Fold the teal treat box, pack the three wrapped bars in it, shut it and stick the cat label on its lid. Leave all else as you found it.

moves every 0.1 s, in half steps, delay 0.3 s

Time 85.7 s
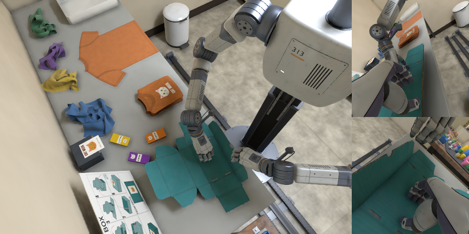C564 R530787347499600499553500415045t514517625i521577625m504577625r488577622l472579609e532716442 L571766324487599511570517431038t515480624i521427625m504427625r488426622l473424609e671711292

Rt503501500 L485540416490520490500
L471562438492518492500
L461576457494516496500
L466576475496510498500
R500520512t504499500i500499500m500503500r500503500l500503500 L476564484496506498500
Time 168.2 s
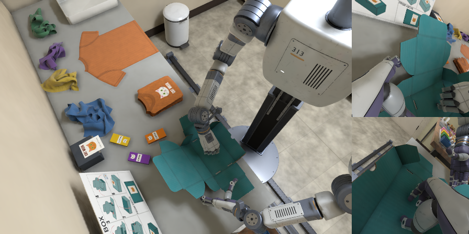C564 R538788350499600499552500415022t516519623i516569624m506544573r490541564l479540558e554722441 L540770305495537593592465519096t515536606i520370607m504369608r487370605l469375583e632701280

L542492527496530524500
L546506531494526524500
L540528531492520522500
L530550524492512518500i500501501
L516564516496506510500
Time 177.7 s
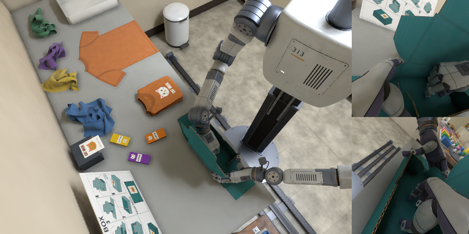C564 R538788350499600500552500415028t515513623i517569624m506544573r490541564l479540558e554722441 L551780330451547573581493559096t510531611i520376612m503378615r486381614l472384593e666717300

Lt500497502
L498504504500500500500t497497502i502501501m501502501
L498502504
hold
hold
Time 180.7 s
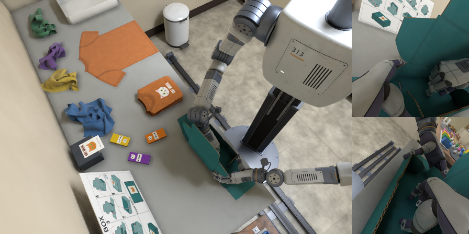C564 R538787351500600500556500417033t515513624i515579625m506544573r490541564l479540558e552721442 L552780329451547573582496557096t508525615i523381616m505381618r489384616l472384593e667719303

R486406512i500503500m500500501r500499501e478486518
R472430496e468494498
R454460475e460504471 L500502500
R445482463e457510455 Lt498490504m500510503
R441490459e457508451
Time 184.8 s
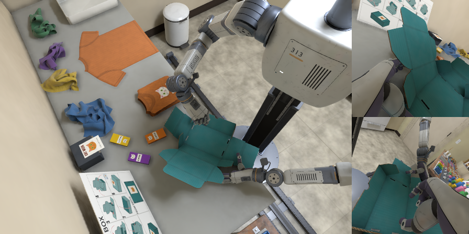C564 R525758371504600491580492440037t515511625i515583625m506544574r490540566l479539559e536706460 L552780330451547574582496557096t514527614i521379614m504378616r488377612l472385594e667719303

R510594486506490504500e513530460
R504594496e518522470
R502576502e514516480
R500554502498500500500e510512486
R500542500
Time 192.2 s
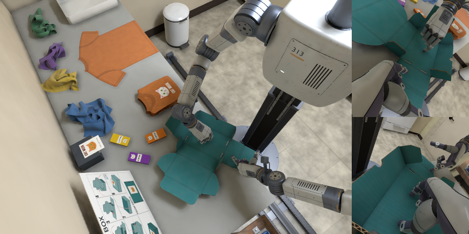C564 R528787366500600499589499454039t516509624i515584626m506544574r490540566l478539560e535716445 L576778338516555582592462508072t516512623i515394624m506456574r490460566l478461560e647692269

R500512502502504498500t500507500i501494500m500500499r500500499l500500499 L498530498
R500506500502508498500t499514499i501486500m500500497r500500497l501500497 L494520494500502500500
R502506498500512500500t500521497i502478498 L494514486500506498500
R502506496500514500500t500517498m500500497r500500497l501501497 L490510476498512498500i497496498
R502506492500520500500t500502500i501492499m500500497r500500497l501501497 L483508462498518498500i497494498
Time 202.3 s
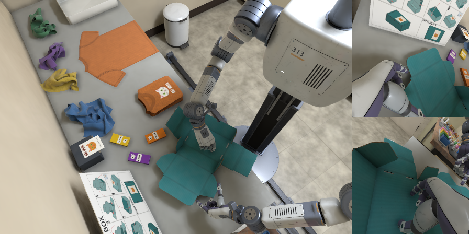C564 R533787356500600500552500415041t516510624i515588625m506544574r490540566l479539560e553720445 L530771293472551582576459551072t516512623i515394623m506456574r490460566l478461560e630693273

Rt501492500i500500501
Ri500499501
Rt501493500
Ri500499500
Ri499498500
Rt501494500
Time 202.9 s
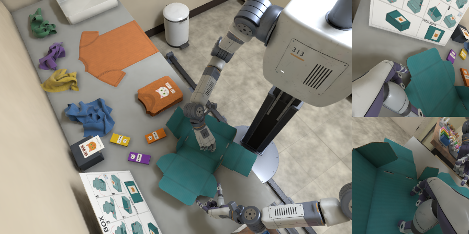C564 R533787356500600500552500415042t516509624i515587625m506544574r490540566l479539560e553720445 L530771293472551582576459551072t516512623i515394623m506456574r490460566l478461560e630693273

hold
Rt501495501i499497501
R496524510
Rt501496500i500496500
Ri500496500
hold
Ri500495500
Rt501497500
hold
Rt502498501i500494501
hold
Rt501499501i500493501
hold
Rt501500501
hold
Rt502500500i501492499
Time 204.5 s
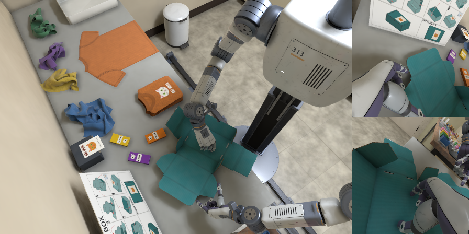C564 R533787356500600500552500415041t516509625i515586626m506544574r490540566l479539560e553720445 L530771293472551582576459551072t516512623i515394623m506456574r490460566l478461560e630693273

Rt502500500
hold
Ri500491500
Rt501501500
hold
Ri500491500
Rt502502501
Ri500490501
Rt502503501
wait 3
Rt502503500
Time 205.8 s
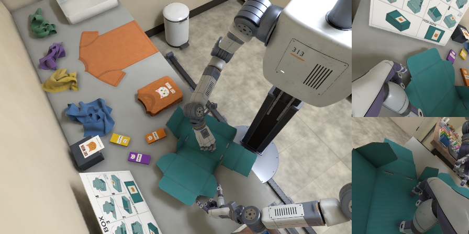C564 R533787356500600499553499415041t516509624i515585626m506544574r490540566l479539560e553720445 L530771293472551582576459551072t516512623i515394623m506456574r490460566l478461560e630693273

Ri501490499
Rt502504500
hold
hold
hold
hold
hold
hold
Rt502504500i501492500
hold
hold
hold
Rt501505501
Ri500493501
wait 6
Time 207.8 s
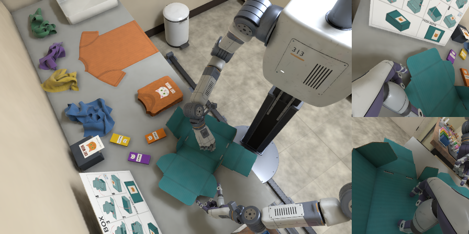C564 R533787356500600499552499415039t517510625i515583626m506544574r490540566l479539560e552720445 L530771293472551582576459551072t516512623i515394623m506456574r490460566l478461560e630693273

Ri501494499 L496502500e506510506
Le512522512
Le516530518
Le518532522
Rt501503500 Le516534524
Le514534528
Le512534530
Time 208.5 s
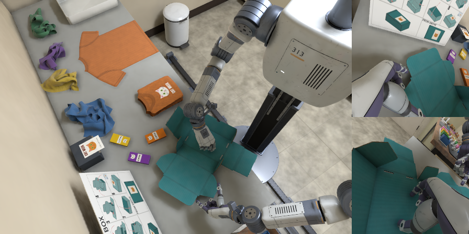C564 R533787356500600500552500415039t517510624i515584625m506544574r490540566l479539560e552720445 L530771293472551582576459551072t516512623i515394623m506456574r490460566l478461560e633698277

Le509534534
Ri500494501 Le505534536
Le503532538
Le501532542
Le497532544
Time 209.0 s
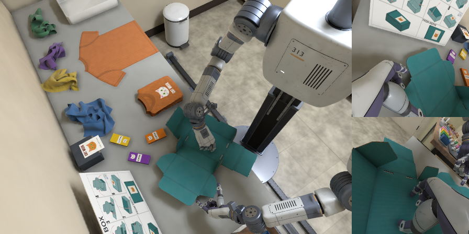C564 R533787356500600500552500415039t517510624i515584625m506544574r490540566l479539560e552720445 L530771293472551582576459551072t516512623i515394623m506456574r490460566l478461560e636707285

Le495526538
hold
hold
Ri500495500
hold
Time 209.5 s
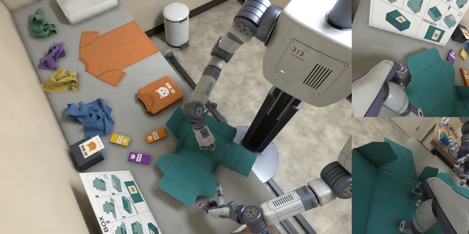C564 R533787356500600499552499415039t517510624i515584626m506544574r490540566l479539560e552720445 L530771293472551582576459551072t516512623i515394623m506456574r490460566l478461560e635714294

L498502498
Rt501503501
R494514512 L524500516498496500500
R490498518i501495500 L559494543494492498500
R478492530500500500500t501500500 L583490563492490498500
R465494539498498500500t499498500i500498500 L589484569492490500500
R461500539t498497500i500504500 L589488571494490500500
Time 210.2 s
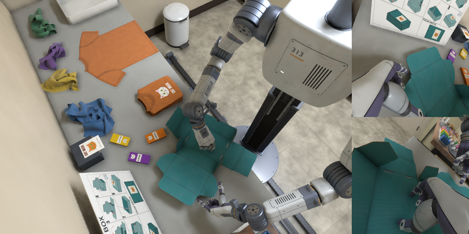C564 R532787358500600501552500415034t518513625i515582626m506544574r490540566l479539560e552719446 L536771297470553580574460554072t516512623i515394623m506456574r490460566l478461560e645716295

R470508532500498500500t498497500 L581494569494490500500
R480510518i500504500 L555520573496492500500
L521550576
L495564564
Rt498498499 L483560542500500500500
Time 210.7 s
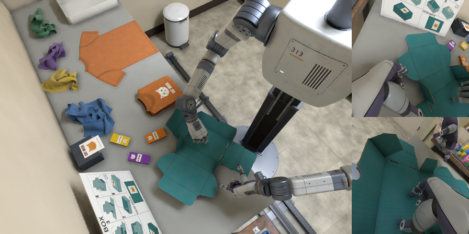C564 R524787366500600500554500416038t516511625i515583626m506544574r490540566l479539560e547716451 L556770315463558573568464564072t516512623i515394623m506456574r490460566l478461560e672718305

L474540520
R500504500 L464518505
L464504493500504500500
L470500488500510500500
Rt501500501 L470500484500516500500
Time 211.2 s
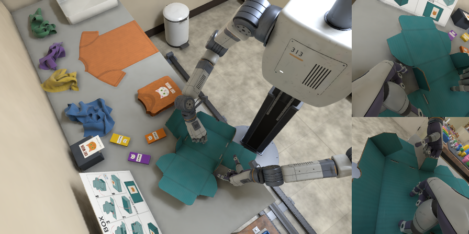C564 R524787366500600500554500416040t514509624i515584625m506544574r490540566l479539560e547716451 L552782326463558573568464564072t516512623i515394623m506456574r490460566l478461560e666723313

L466500483500520500500
L462500481500522500500
Rt500501500 L458500483500524500500
L456500485498524500500
L456500487498524500500i501499500
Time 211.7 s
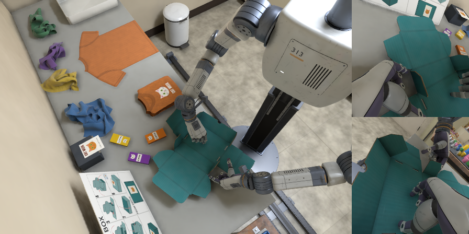C564 R524787366500600500554500416041t515509625i515585625m506544574r490540566l479539560e547716451 L543782322474557578577463553072t516512623i515395624m506456574r490460566l478461560e653721304

L458500489500524500500
L458500491500522500500
L462500493500518500500
Ri500499500 L470500496500516500500i501499499
R502512500 L492498490500510500500
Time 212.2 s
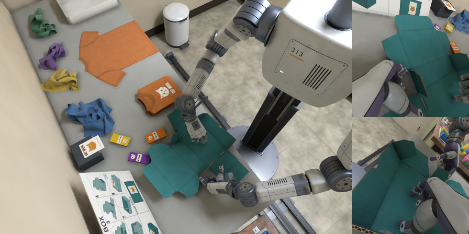C564 R524787366500600500554500416040t515509625i515585625m506544574r490540566l479539560e547716451 L533782319491558581586464535072t516512623i515395624m506456574r490460566l478461560e634717300

R502522500t499502499 L518498482
R504524502i501499500 L529496462500496500500
L519496446504488498500i499500501
R502524502i501500500 L503496450506478498500
Rt499505500 L492500470508470498500
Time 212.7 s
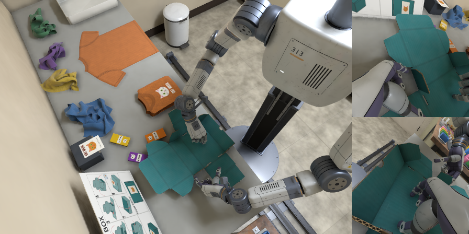C564 R524787366500600499554499416042t516507624i515584625m506544574r490540566l479539560e547716451 L533781315497558582589464529072t516512623i516394623m506456574r490460566l478461560e630715298

R502524504t498506501 L488500486510464500500
Ri500501501 L488502490510464500500e528510506
Rt497507501 L490502492508476500500
Ri501501501 L494502496504490500500
Rt498507501
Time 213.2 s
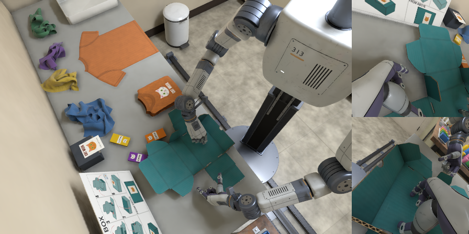C564 R524788366500600499553500415042t516507624i515584625m506544574r490540566l479539560e547716451 L532780307475551582578460549072t516512623i515394624m506456574r490460566l478461560e637717298

Rt497508500
Rt497508500i501502501
L486506498500496500500
Rt497508500 L472510496502492500500
L466508503502492500500
L472506514
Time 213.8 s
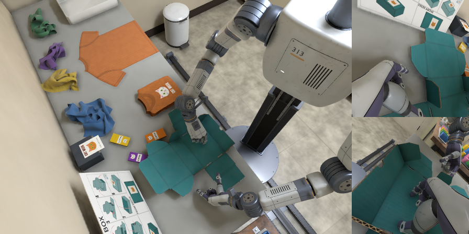C564 R524787366500600499553500415041t516508624i515584625m506544574r490540566l479539560e547716451 L531780306471550581575460552072t516512623i515394624m506456574r490460566l478461560e637717299

Rt497509499 L478504522
L480502524
Rt497509500i501502500 L484488522506508502500
Rt499507500 L492466518512520508500
L504452518512530514500
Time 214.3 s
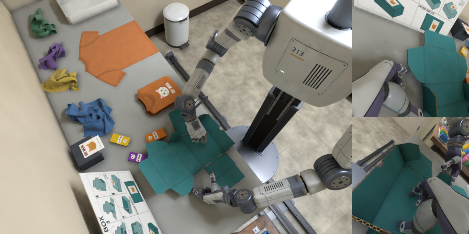C564 R524787366500600499553499415040t515509624i515584626m506544574r490540566l479539560e547716451 L524781310467549580573460555072t516512623i515394624m506456574r490460566l478461560e632718302

L516448524510532516500
Rt500504500 L530464532504532518500i502501501
L543486541500532520500
Rt501502501 L545508543494530522500
L543524537488526522500i501500500
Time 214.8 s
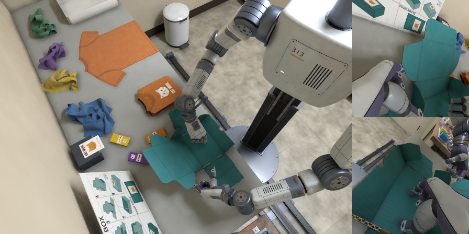C564 R523787365500600499553499415037t515512624i515584625m506544574r490540566l479539560e547716451 L526771315480540589586464536072t516512623i514394623m506456574r490460566l478461560e633717301

Rt501501501 L538528533482520524500
Rt501500501 L534524529480514524500
L524516520486510518500
Rt502499501
L490500496506498492500i499500500
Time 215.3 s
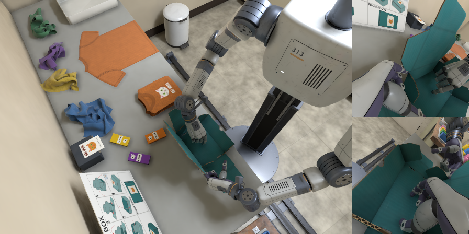C564 R523787365499600499553500415037t515512624i515584625m506544574r490540566l479539560e547716451 L538775325491548587598486517072t516512623i516395624m506456574r490460566l478461560e641721306

Rt502498500i501503500 L474494486516490480500
L464492475518484474500
Rt502497500 L460492469516480474500
Ri501504501 L459492463512476476500e474486480
Rt502496501 L459496461510474478500i500501501e478486480
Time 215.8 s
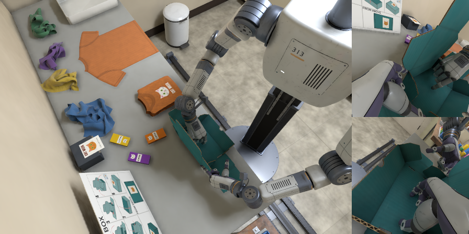C564 R524787365499600500553500415037t515512624i515583625m506544574r490540566l479539560e547716451 L537775325490545589597483519072t516512623i515393623m506456574r490460566l478461560e638720305

L463504453504472482500e482488484
L473516448498472482500
Rt502495500i500505500 L497512434496478488500
L525502420496488494500i500499500
Rt502494500 L529498436
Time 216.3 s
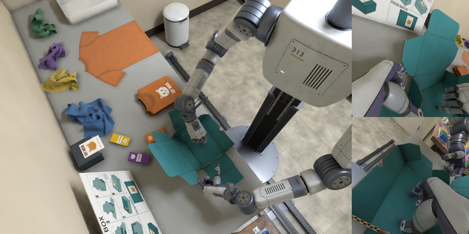C564 R523787365499600499554500416037t515512625i515583626m506544574r490540566l479539560e547716451 L528774315478540589585462538071t516512623i515395624m506456574r490460566l478461560e632717300

Ri500506500 L512498472
hold
Rt502494500
Ri500507500
L498502500
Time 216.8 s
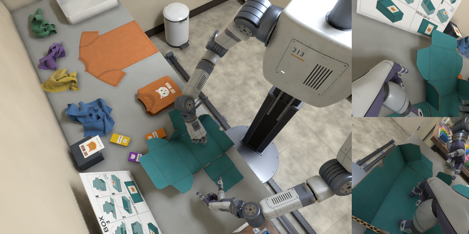C564 R524787365500600499554499416037t515511624i515582626m506544574r490540566l479539560e547716451 L531774301473543586580460545072t516512623i515394624m506456574r490460566l478461560e636716296

Ri500508499
Rt502493500 L500502500
hold
Ri501506500
Ri501505501
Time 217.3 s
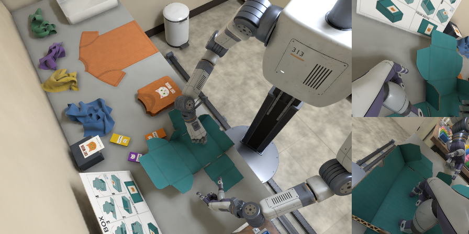C564 R524787365499600499554500416038t515511624i515584625m506544574r490540566l479539560e547716451 L531774301473543586580460545072t516512623i515394624m506456574r490460566l478461560e636716297

hold
Rt502493501
Lt500504499i501495498m500498508r500500502
Rt502492501i500505500 Lt497512494i503486493m498483529r499496520l501503508
Rt502492500 Lt501519488i505480487m497446539r497469544l498489534
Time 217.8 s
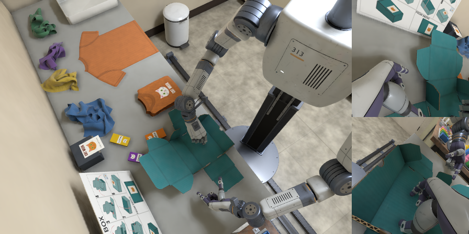C564 R524787365500600499554499416039t515511624i515585626m506544574r490540566l479539560e547716451 L532774301473543586580460545072t516512623i515394624m506456574r490460566l478461560e636716297

Ri500505500 Lt502519486i505481486m498425525r496428540l494450543
Lt500512489i503488489m500433502r498423518l487418517
Lt500506494r501444493l493429488
Rt502492500i500504500 Lt497502498r501476490l497464478
Lt500501499r501489494l501490489
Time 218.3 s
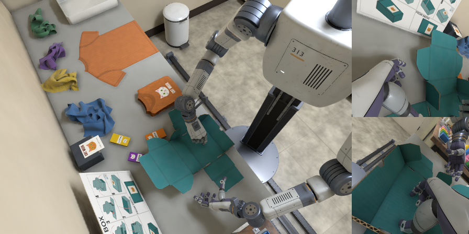C564 R524787365500600499554499416039t515511624i515585626m506544574r490540566l479539560e547716451 L532774301473543586580460545096t516534609i521372609m503383614r486395615l471412606e636716297

L496502506500502500500m500499500l501496496
R502528508 L496502526502514498500r500498499l500497496
R502530508 L491504544504522498500
R502532508t502492500 L485502538
L484502528l500499499
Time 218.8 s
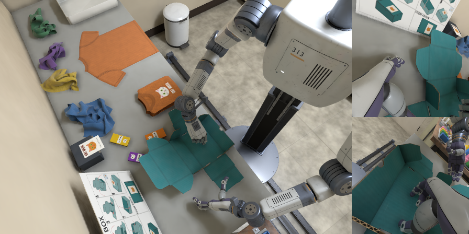C564 R524787365500600499554499416039t515510624i515584626m506544574r490540566l479539560e547716451 L532775304477543588581459541096t515536606i521370607m504370608r488369605l470376585e635715297

L482504524
L484500524502504502500
L494490526504516508500
L504482530508528514500
L517482536510532516500i502501500
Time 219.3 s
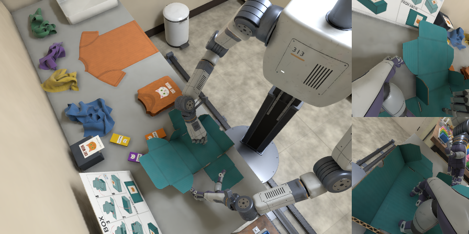C564 R524787365500600499554499416039t515510624i515584625m506544574r490540566l479539560e547716450 L529774312483541590584459535096t515537606i520370607m504370608r487369604l469375583e631716299

Rt502493500 L529494536508532516500i502501500
Ri500505499 L537510539504532518500i502501500
Rt502494500 L537522535500528520500
L536532529496526522500i501501501
Rt502494501 L530536524490520524500
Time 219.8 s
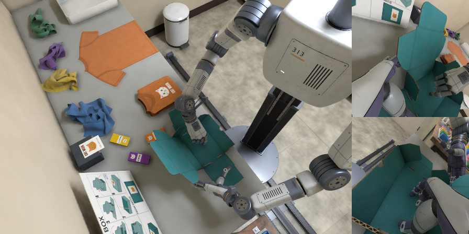C564 R524787365500600499554499416039t515509624i515584625m506544574r490540566l479539560e547716450 L536772321502535594595471508096t515537606i521370606m504370608r487369604l469375583e628716302

L520532524488504524500
Ri500505501 L512530526486488524500e556524527
Ri500504501 L510526526486478524500
L506524526488474522500i500503503
L500522526490470518500i500504503
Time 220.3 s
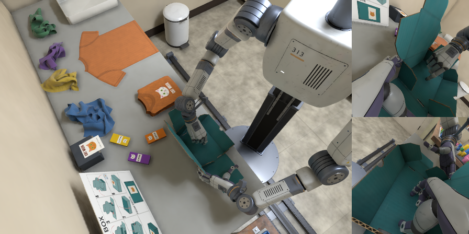C564 R524787365499600500554500416039t515510624i515585624m506544574r490540566l479539560e547716450 L543780328501544590600494502096t515537606i522369605m504370608r487369604l469375583e634720307

Ri500505501 L498520526492468516500
L496518526494466514500i499505504
Rt502495500 L496516522496470512500
R502534510 L496512512498484506500i499505504
hold
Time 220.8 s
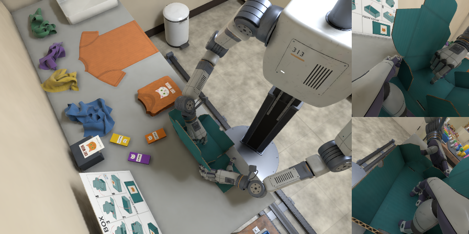C564 R524787365500600499554499416039t515510624i515584626m506544574r490540566l479539560e547716450 L543785334469549581595512529096t515537606i522369606m504370608r487369604l469375583e648727322

L496504502500498498500i499505503
L498504502i499505503
hold
L498506504500498500500
L494508514500484504500
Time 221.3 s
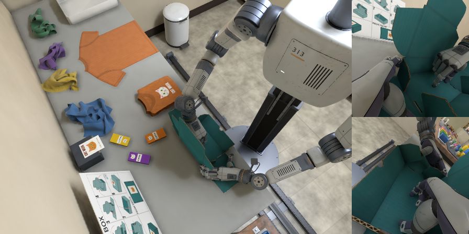C564 R524787365500600499554499416039t515510624i515584626m506544574r490540566l479539560e547716451 L542786336461549578592516536096t515537606i521370607m504370608r487369604l469375583e650728328

Ri500505499 L494510520500474508500i500504502
L494508520500478506500
L494506514502484502500
Ri500504500 L494504512502488500500
L496504512504488498500
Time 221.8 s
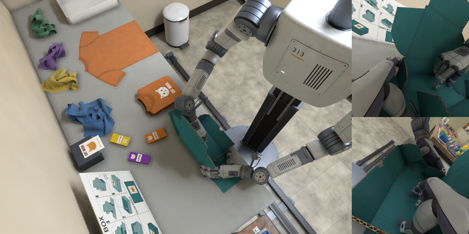C564 R524787365499600499554500416039t515510624i515585625m506544574r490540566l479539560e547716450 L541787338448547571585521548096t515537606i521370606m504370608r487369604l469375583e651728337

Rt502495501 L494500512506490494500
L490494512506492492500i500504504
L486490512508492490500t505499501i499504504
L486490512510492488500t506495506i499501502m500505505r500505504l501504505e514500488
Rt503497501i499505501 L484488512510492488500i499500500e516498476
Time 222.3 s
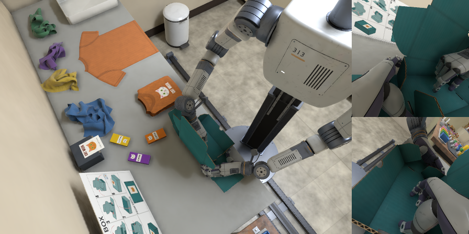C564 R524787365499600499554500416040t515509624i515584625m506544574r490540566l479539560e547716450 L541786339444547569582517555096t510536605i521370607m504370608r487369604l469375583e653728341

Ri499505501 L484484508510492486500m500505504r500505504l501504504e516498468
Rt502502501 L484482506512492484500i501501500e515496456
Rt502503500 L484480506512490486500t511498502i501505503r500504504l501503503e511494450
Rt503504500 L484482504512492488500t512493506i501508505m500503501
Rt503505500 L484484504510494490500t513487509i500510506m500505501
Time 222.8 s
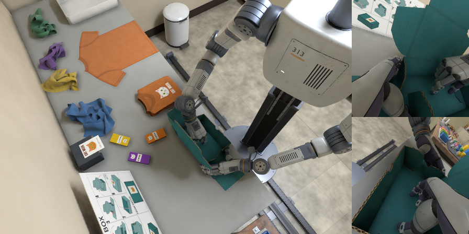C564 R524787365500600499554499416044t515505625i515584626m506544574r490540566l479539560e547716451 L540784341447548570581503559096t502534608i520369607m504375613r488375609l471380589e657728333

Rt503506500 L484486504508494492500
L484486504508496492500t515492507i501505503m500502501e496498484
Rt503507500 L482486504508496492500t517500502i501500500e496502498
Rt503508501 L482488502508494492500t516504499i502497499m501500500e496504514
Le496504520
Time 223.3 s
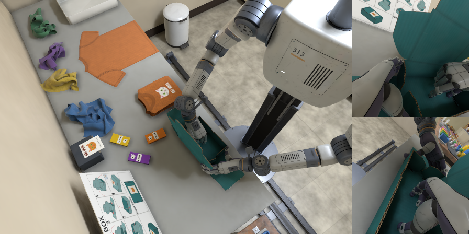C564 R524787365500600499554499416044t515505624i515584626m506544574r490540566l479539560e547716451 L539781340449548572579493561096t499528611i519377611m503378614r488378612l471382591e658726323

Rt504509501 Lt511500501m501499499
Rt504509500 Lt509498503
Rt504510500
Lm500501501
Rt504511500i500503500 L490496504t508497503
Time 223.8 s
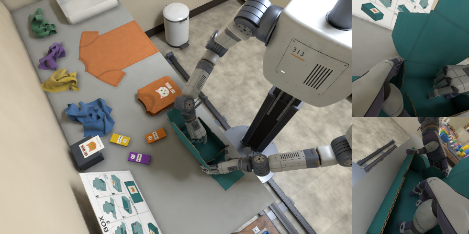C564 R524787365500600499554499416043t515506624i515585626m506544574r490540566l479539560e547716451 L539780340450547573578489561096t504533608i521373610m504376613r488378612l471382591e658726323

Rt504511500 L492498504500498502500
Rt504512500i500502500 L496500504498500504500t508498502m501501500
L498502504498500506500t507498502
Rt504512500i500501500 L500504504498502506500t505498502
Rt504513500 L500506502498502506500i502501501m502502501e500498490
R504532502504502494500i499500500 L500506502498500504500t502496503i502503502m502504502r500502501l500501501e502498494
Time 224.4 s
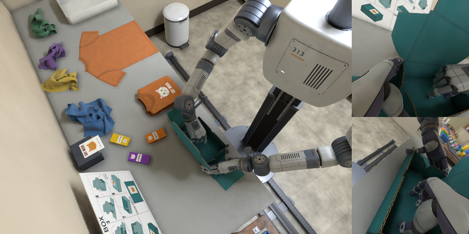C564 R523787366500600499554500416043t516507624i515586625m506544574r490540566l479539560e547716451 L539780340450547572579492560096t506533608i520373609m504376613r488378612l471382591e659726321

R500530496512502484500i499499500 L498504500498500502500e502500498
R496526494518500476500t504514500
R496526494520500472500i499498501 L494500500i501501501r501502501
R496524496520502474500t504515499e477514454
R498524498516502480500t503515499 Lt500496503m500504502r502502501l500501501
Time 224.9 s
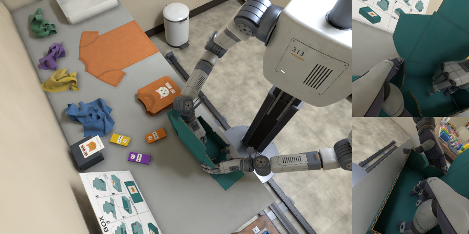C564 R523787365506600505554500416043t516507624i515586625m506544574r490540566l479539560e542717447 L541781341449547572581496559096t510532609i522374610m505376613r488378613l471383592e659726319

R500522502514502486500
R500522504514502490500t497494501 Li501504502
R500522504514500492500t496489501
R500522504512500496500t496489500 Lt499496502i502506504m501505502r502502501
R500522506506500502500t496490500 Lt498496502m501506502
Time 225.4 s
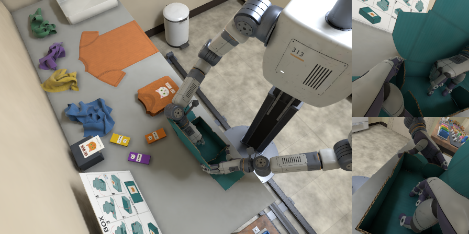C564 R523787364525596515554500416027t520522624i515583625m506544574r490540566l479539560e537719439 L540781340449547572581496559096t510531611i522372609m505375614r489379613l471384593e659726319

R502524508498500514500t496491500i498502500 Lt497495503i502507505
R504524508492500522500t496492500i498503500 Lt497494503i502507504m501506502
R506524510488502528500t495491500 Lt497493504i501507504m501506503r502502501l500501501
R504524510486502526500i498505500 Lt497493504m501507503r502503501
R502524510486500524500t495491500 Lt497493504
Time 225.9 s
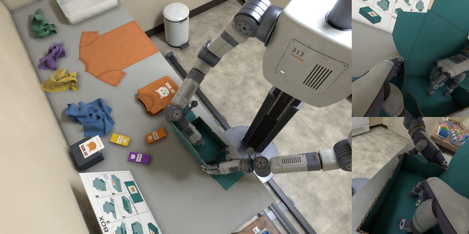C564 R523787364521597513554500416035t518513624i516582625m506544574r490540566l479539560e539718442 L540781340449547572581495559096t509530612i523374611m506377614r490380613l471384593e659725319

R498524508488500520500t495490500 Lt497493504i501504503m501507503r501503501l500501501
R496524508494500512500t495490500i499506500 Lt497492504m501508504l500502501
Ri499506500 Li500504503r501503501l500502502
Rt496492500 Lt498491504i500505503m500509504l500502502
R496524504i499505500 Lt498490504i500505503l500502502
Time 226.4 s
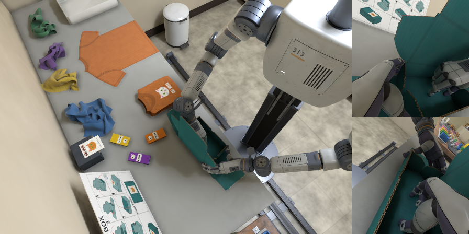C564 R524787365501600500554499416038t515510624i515583625m506544574r490540566l479539560e547716450 L541781340449547572580496560096t506527614i524379614m507380616r491381614l471385595e659725319

Rt498496500i499505500 Lt498490504i500505503m501509503r500502501
R498520502502498500500t499498500 Lt497489504i500506503m501510503l500502501
R498512502502494500500t501500500 Lt497488505i500507504m501511504r500503502
R498504500502490500500t501501500 L496500504r501504502
R500494498502488500500t501502500 L496500502
